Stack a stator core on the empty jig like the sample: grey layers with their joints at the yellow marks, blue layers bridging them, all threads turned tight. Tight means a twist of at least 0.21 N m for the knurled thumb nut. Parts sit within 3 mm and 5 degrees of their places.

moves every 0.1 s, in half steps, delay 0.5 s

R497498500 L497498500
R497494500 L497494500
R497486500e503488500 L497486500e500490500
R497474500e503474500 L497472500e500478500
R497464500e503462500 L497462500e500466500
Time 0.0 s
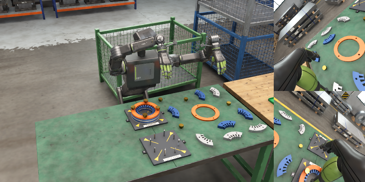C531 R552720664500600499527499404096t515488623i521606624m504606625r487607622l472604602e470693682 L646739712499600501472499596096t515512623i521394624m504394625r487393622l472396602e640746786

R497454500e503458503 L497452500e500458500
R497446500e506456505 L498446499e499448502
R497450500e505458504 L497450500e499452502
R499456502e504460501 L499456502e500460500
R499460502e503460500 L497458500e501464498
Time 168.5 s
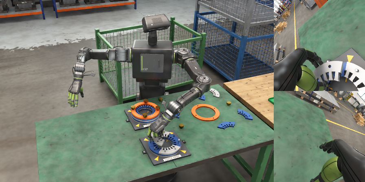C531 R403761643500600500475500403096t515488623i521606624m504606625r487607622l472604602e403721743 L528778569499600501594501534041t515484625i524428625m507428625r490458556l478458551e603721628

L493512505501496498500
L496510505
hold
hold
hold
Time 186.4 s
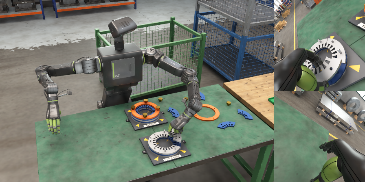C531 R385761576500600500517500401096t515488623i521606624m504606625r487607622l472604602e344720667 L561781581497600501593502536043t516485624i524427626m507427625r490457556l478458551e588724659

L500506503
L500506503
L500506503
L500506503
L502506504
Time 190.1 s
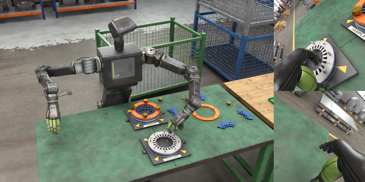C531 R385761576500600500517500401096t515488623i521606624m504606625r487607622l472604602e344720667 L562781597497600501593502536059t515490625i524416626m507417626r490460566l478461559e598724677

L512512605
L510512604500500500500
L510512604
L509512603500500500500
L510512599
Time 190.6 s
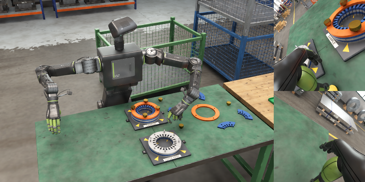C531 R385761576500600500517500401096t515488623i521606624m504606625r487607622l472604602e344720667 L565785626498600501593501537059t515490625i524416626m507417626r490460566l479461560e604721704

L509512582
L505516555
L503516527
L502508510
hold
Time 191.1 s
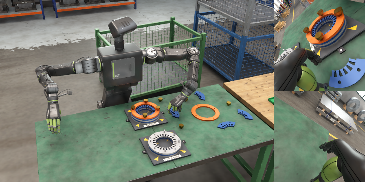C531 R385761576500600500517500401096t515488623i521606624m504606625r487607622l472604602e344720667 L567788654499600500593501537059t515490625i524416626m507417626r490460566l479461560e602710729

hold
hold
hold
hold
L501500496
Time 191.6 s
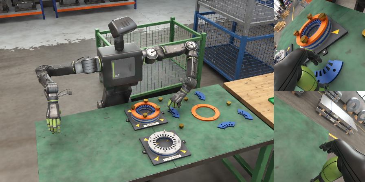C531 R385761576500600500517499401096t515488623i521606624m504606625r487607622l472604602e344720667 L568791665499600500593501537059t515490625i524416626m507417626r490460566l479461560e600706734

hold
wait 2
L502516501502494501500
L502534501503490503500
L502536501
L502530501
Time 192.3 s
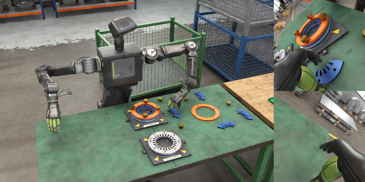C531 R385761576500600500517500401096t515488623i521606624m504606625r487607622l472604602e344720667 L569791664499600500593501537059t515490625i524416626m507417626r490460566l479461560e600707733

L500520500
L500510500
L500508500t500495500i500505500m500506500
Lt500489500i500512500m500512500
Lm500512500
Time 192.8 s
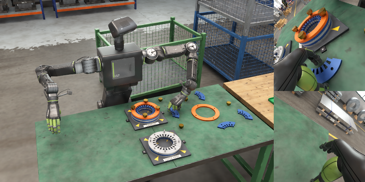C531 R385761576500600500517499401096t515488623i521606624m504606625r487607622l472604602e344720667 L569798664497600502591502541059t515490625i524416626m507417626r490460566l479461560e601709731

Lt500489500i500513500m500512500
Lt500489500i500499500m500498500
Lt500493499i499505499m499503499r500500499l500500499
Lt501484497i499509497m499507497r500500497l500500497
L502508501499500502500t502478496i498514497m499513496
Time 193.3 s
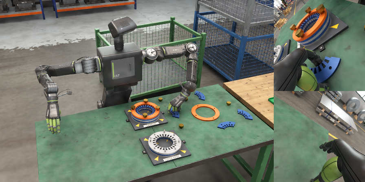C531 R385761576500600499517499401096t515488623i521606624m504606625r487607622l472604602e344720667 L569799664498600501591501541050t515489625i524423626m507424626r490460566l479461560e601709730

L502506501t502477496r500500497l501500497
L500494500t502476495i499514497m500513496r500500497
L500480497r500500497l501499498
L496464478499494502500
L490458454500486500500t502475495i498513497r500499497l500500498
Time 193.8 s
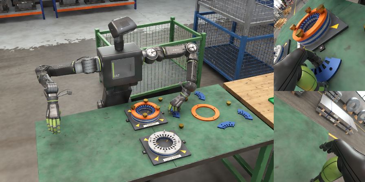C531 R385761576500600499517499401096t515488623i521606624m504606625r487607622l472604602e344720667 L569799664498600501591501541044t515486624i524427625m506427625r490460564l479461558e601709730

L482460429500480500500
L478466409498476499500m499512497r500499497l500500498
L477470401498472499500
L477472401497472500500e511526438
L476472402497472500500m499512496r500499499l500499499
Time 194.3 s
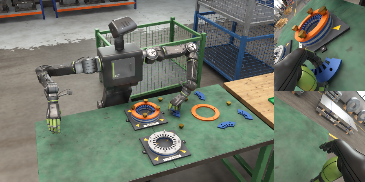C531 R385761576500600500517499401096t515488623i521606624m504606625r487607622l472604602e344720667 L568795661498600501590502544043t515486624i524428625m507428625r490460560l479460554e601709730

L476470402498472499500
L476472405500472500500
L478472404497472500500r499499499l500499499
L476470402497472500500
L476470405498472499500
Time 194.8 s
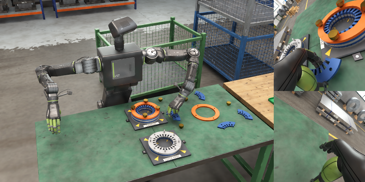C531 R385761576500600500517500401096t515488623i521606624m504606625r487607622l472604602e344720667 L562787636498600500577501564043t515486624i524428625m507428626r490459557l479460552e604717715

L478472409498474499500e486502419
L481476418498476499500
L486488440498482499500
L490500465497490500500
hold
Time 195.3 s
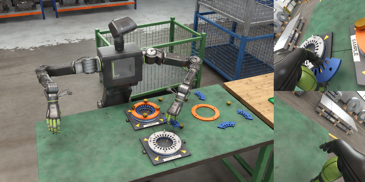C531 R385761576500600500517500401096t515488623i521606624m504606625r487607622l472604602e344720667 L556780609498600500557501582043t515486624i524428625m506428626r490457556l478458551e603723692

L500498500500498500500
hold
hold
hold
hold
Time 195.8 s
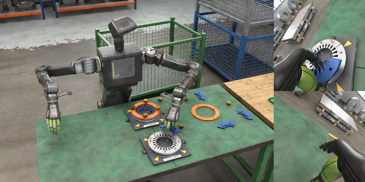C531 R385761575500600500517500401096t515488623i521606624m504606625r487607622l472604602e344720667 L552778592499600499543501590043t515486624i524428625m506428626r489457556l478458551e599723680

L500494506
hold
hold
L502496504
hold
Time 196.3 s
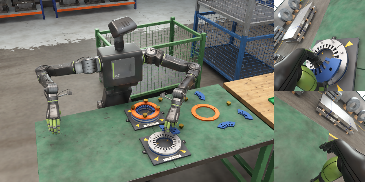C531 R385761576500600500517500401096t515488623i521606624m504606625r487607622l472604602e344720667 L552778591499600499542501591043t515486624i524428625m506428626r489457556l478458551e599724679

hold
L496506499498498499500
L491514498497498497500
L493510499497498497500
Lt501475495i499512497m500512495
hold
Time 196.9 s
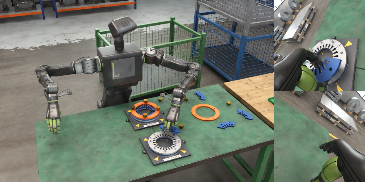C531 R385761576500600500517500401096t515488623i521606624m504606625r487607622l472604602e344720667 L552778592499600499542501591043t515486624i524428625m506428626r489457556l478458551e599723680

hold
hold
L502498501
L502502501502500501500
L500506503
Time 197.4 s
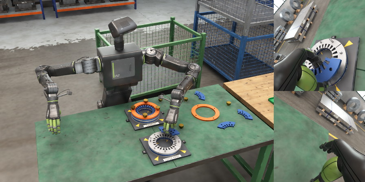C531 R385761576500600500517500401096t515488623i521606624m504606625r487607622l472604602e344720667 L551781591501600498541502591043t515486624i524428625m507429625r489457556l478458551e599725679

L500506503
L500506503
L500506503
L500506503
L500506503
L500506503
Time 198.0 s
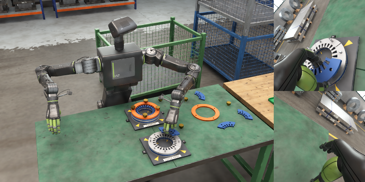C531 R385761576500600500517500401096t515488623i521606624m504606625r487607622l472604602e344720667 L551782591500600499541501591043t514486624i524428625m507428625r489457556l478458551e598726679

L500506503
L502506501
L502508501
L500506503
L500506503
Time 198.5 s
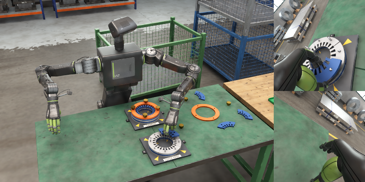C531 R385761576500600500517500401096t515488623i521606624m504606625r487607622l472604602e344720667 L551785591500600498541501591043t514486624i524428625m507428625r489457556l478458551e598727679

hold
hold
hold
L500498503t501487499i500506499m499506498
Lt500499500i500501500m500501500
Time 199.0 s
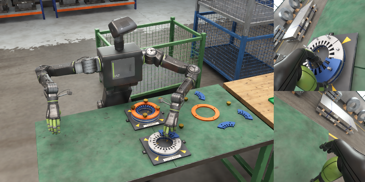C531 R385761576500600500517500401096t515488623i521606624m504606625r487607622l472604602e344720667 L551788591500600498541501591043t514486624i524428625m507429625r489457556l478458551e598728679

L500496503t500502500i500498500m500498500
Lt500504500i500496500m500496500
Lt500507500i500489500m500489500r500501502l500501501
Lt501505500m500490500r501503503l501503503
Lt501499500i500494500m500494500r500502506l501502505
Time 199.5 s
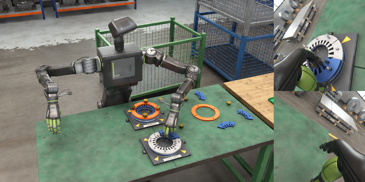C531 R385761576500600500517500401096t515488623i521606624m504606625r487607622l472604602e344720667 L551788591500600498541501591044t514487624i524428625m507428625r489457556l478458551e598728679

Lr500501504
Lr500500503
L503498503t500498500r500500502l500499503
L503486503r500500502
L500468503r500500502l500500502
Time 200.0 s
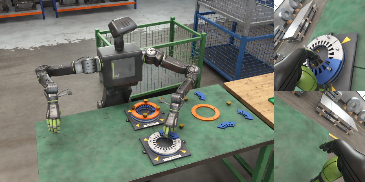C531 R385761576500600500517500401096t515488623i521606624m504606625r487607622l472604602e344720667 L551788591500600498541501591062t515494624i524417626m507417625r490460559l478461553e598728678

L500458503r500500502
L502460501r500500502l501500501
L502470501l501500501
hold
hold
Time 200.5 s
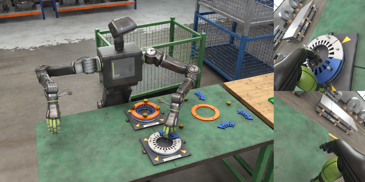C531 R385761576500600500517500401096t515488623i521606624m504606625r487607622l472604602e344720667 L551787591500600498541501591059t515490624i524416626m507417625r490460563l478460558e598728679

hold
L500498503
hold
B500503503
B501510509
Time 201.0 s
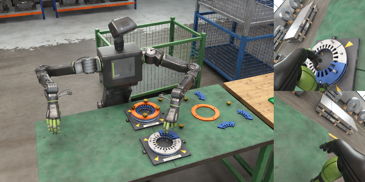C531 R385761576500600500517500401096t515488623i521606624m504606625r487607622l472604602e344720667 L551779591500600498541501591059t515490624i524416626m507417625r490460566l479460559e599725679

B502517516
B503523522
B504530528
B504536534
B504542539
L500498503500500500500 B504547544
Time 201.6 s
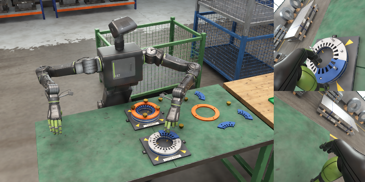C531 R391761574501600500520500402096t515488623i521606624m504606625r487607622l472604602e349720664 L557779594501600498539501592059t515490624i524416626m507417625r490460566l479460559e603725683

B505551549
B505556553
B505560556
B505563559
B505565562
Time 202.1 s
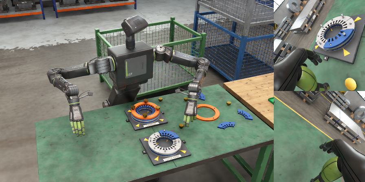C531 R430761570500600500533500406096t515488623i521606624m504606625r487607622l472604602e374720654 L591779613501600499526501597059t515490624i524416626m507417625r490460566l479460559e624725707

B505568564
B505569566
B505569566
B505569566
B505569564
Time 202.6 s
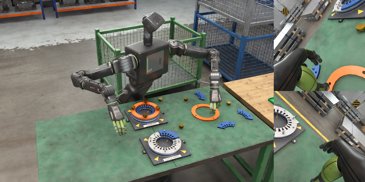C531 R490761575500600500553500415096t515488623i521606624m504606625r487607622l472604602e418720644 L638779652501600499504501600059t515490624i524416626m507417625r490460566l479460559e649725751

B505568563
B505565562
L499498502 B505562560
B505559556
B505555552
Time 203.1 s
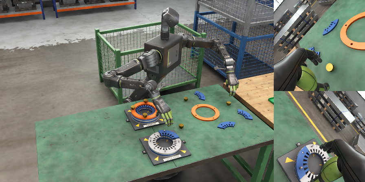C531 R556761597500600500573500431096t515488623i521606624m504606625r487607622l472604602e469720646 L680779708501600499478501598059t515490624i524416626m507417625r490460566l479460559e666725807

B505551548
B505546543
B504540538
B503534533
B503529527
